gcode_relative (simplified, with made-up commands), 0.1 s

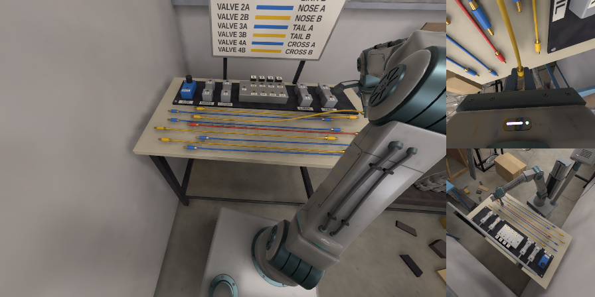R 576 -265 82, 12 -52 -85, 99 -4 16, 14. Base. Camera -4 168 454, 59 14 -79, 24 -97 0

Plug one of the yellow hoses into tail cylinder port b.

G91 G1 X2.8 Y1.3 Z11.9 A2.7 B-1.8 C-2.4 S0.3
